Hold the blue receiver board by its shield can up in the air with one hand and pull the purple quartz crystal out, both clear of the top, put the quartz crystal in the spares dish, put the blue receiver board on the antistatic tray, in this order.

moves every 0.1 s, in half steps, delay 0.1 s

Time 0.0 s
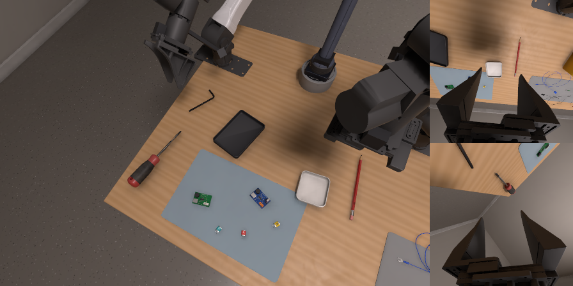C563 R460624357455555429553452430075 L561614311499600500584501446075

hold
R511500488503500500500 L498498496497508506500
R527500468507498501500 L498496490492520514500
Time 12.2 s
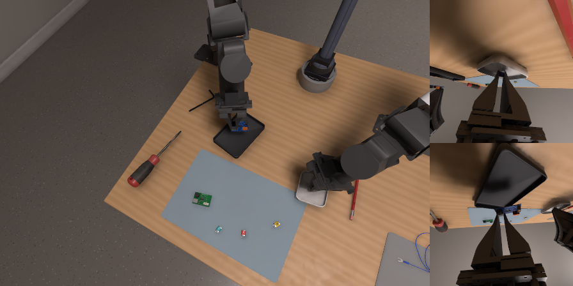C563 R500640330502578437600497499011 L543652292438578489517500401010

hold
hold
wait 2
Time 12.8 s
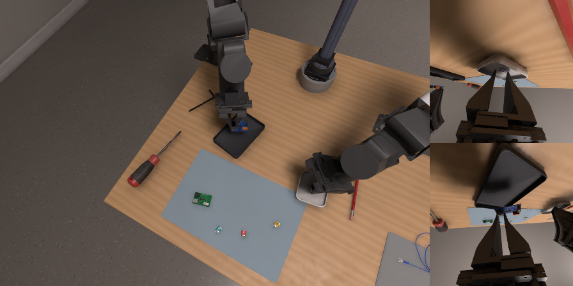C563 R500640330502578437600497499011 L543652292438578489517500401022

L503458503
L510434504498500511500
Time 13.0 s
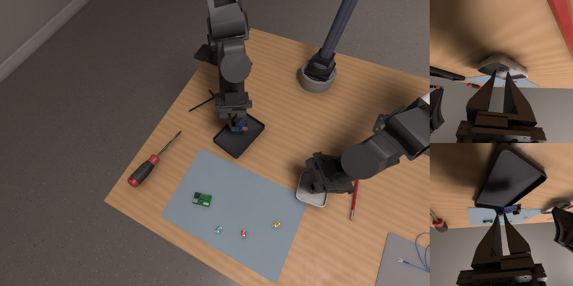C563 R500640330502578437600497499011 L543650293438578489517500401022

L521418506495500526500
L530416506494500533500
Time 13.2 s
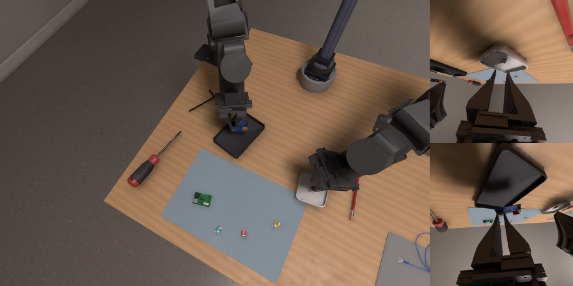C563 R500640330502578437600497499011 L545644293435575489517500401022

L534428504495500531500
L526454505498500520500
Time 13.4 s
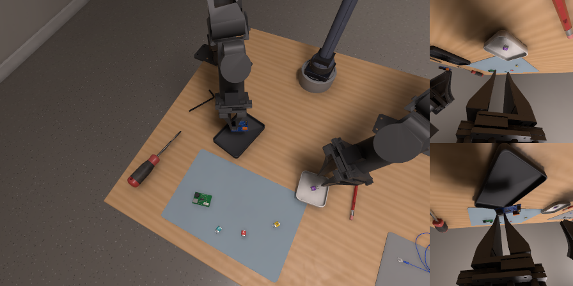C563 R499640330502578437600497499011 L547636293427567487517499401022

hold
L504496501500500503500
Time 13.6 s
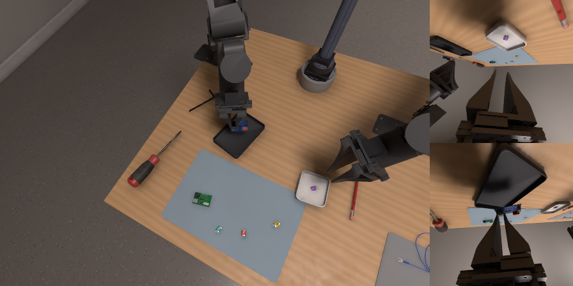C563 R500640330502578437600497499011 L549632294423562487517500401022

L501500501
R500502500 L501500501
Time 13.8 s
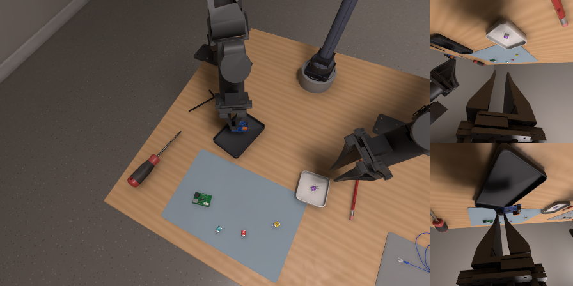C563 R500640330502578437600497499011 L550632294422562486517500402022

R500514500
R499532499500500503500
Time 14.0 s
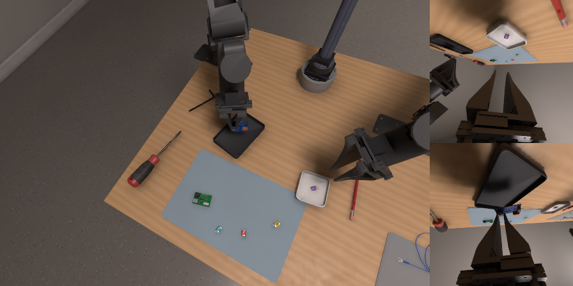C563 R500640330502578437600497499011 L550631294422561486517500402022

R499542499
R498544496500500503500
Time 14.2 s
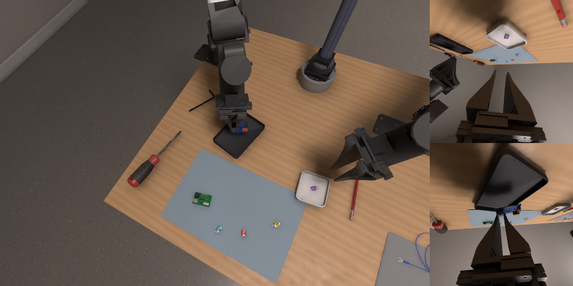C563 R500643330501578438600498499011 L550632294422561486517500402022

R500536497
R501528499
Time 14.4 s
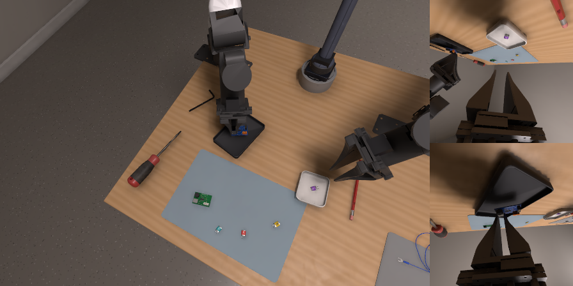C563 R499647330501578438600498499011 L550632294422561486517500402022

R500516500
hold
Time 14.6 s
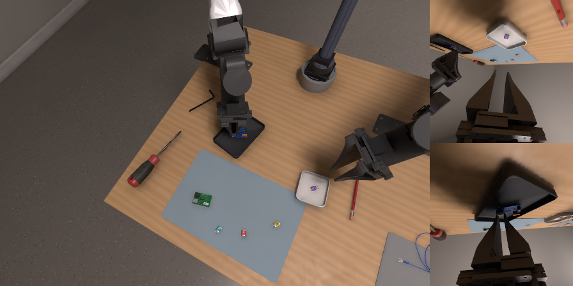C563 R500650330500578438600499499011 L550632294422561486517500402022

hold
R499500499500500500511
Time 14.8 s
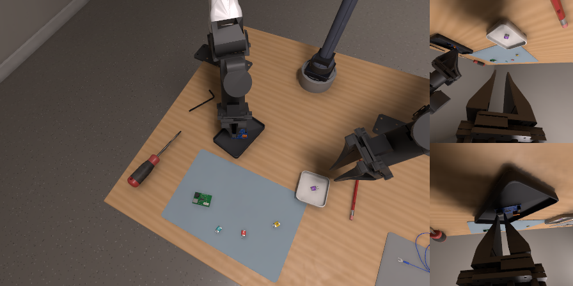C563 R500650330500578438600499499011 L550632294422561486517500402022

hold
hold
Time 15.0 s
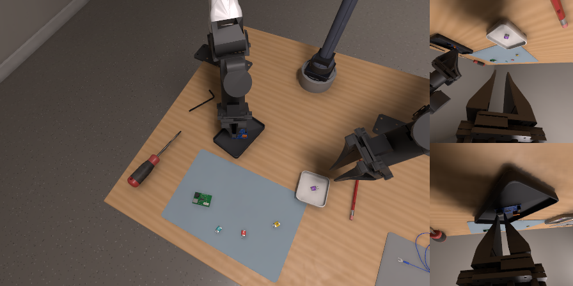C563 R499650330500578438600499499022 L550632294422561486517500402022

hold
hold
R501482501499500501500
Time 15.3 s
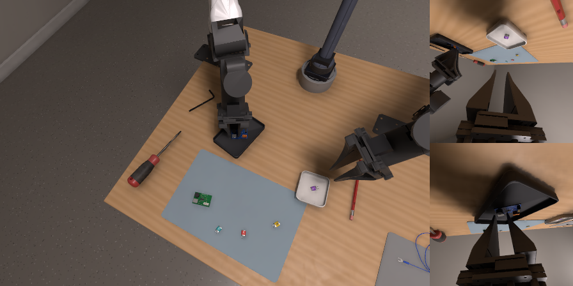C563 R499650330500578438600499499022 L550632294422561486517500402022

R499456504497500500500
R498430511486500501500
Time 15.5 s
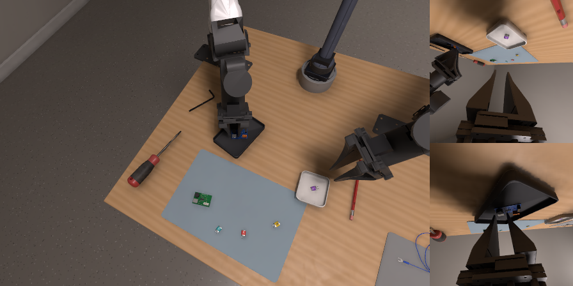C563 R500649330500578438600499499022 L550632294422561486517500402022

R501414523475498501500
R500416530468498503500
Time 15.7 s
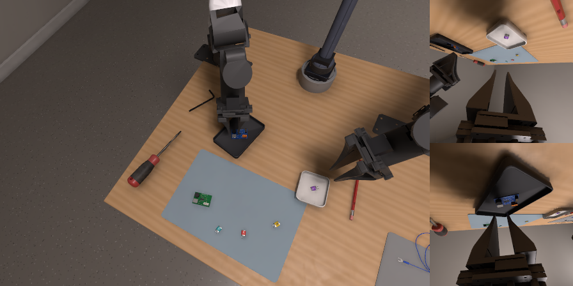C563 R499643331500576435600499499022 L550632294422561486517500402022

R500428533470498502500
R499454524480500501500
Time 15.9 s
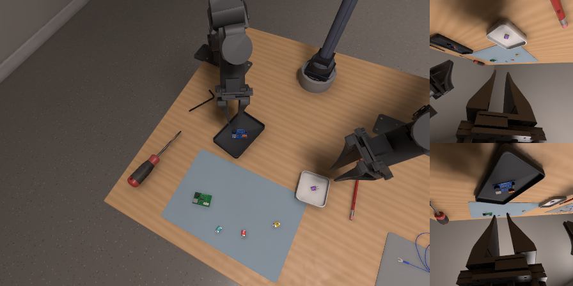C563 R499635334500568427600499500022 L550632294422561486517500402022

hold
hold
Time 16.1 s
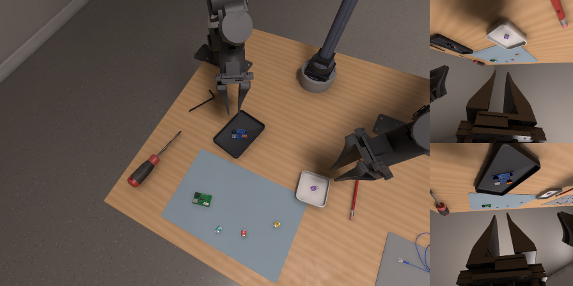C563 R499629336500562422600500500022 L550632294422561486517500402022

hold
hold
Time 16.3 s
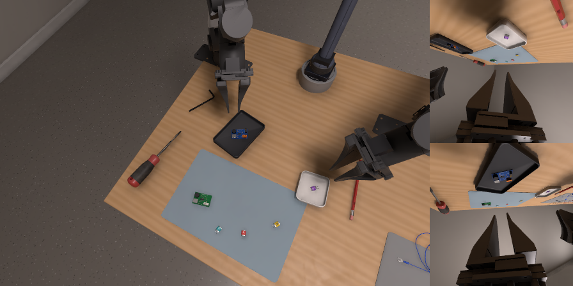C563 R500629336500562421600500500022 L550632294422561486517500402022

hold
hold
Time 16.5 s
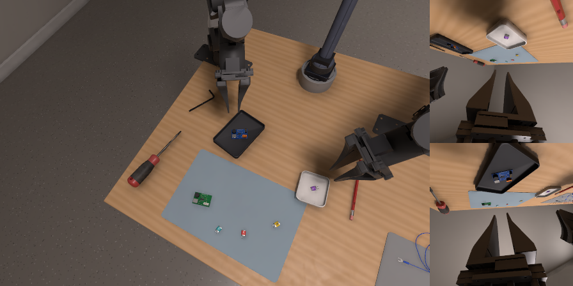C563 R500629336500562421600499500022 L550632294422561486517500402022

hold
hold
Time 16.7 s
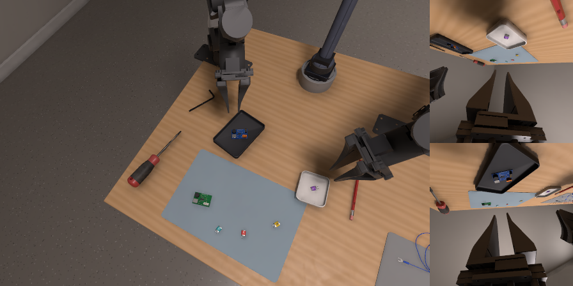C563 R500629336500562421600499500022 L550632294422561486517500402022

hold
hold
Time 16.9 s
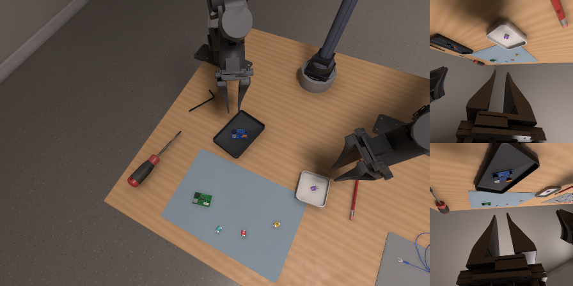C563 R500629336500562421600499500022 L550632294422561486517500402022

done
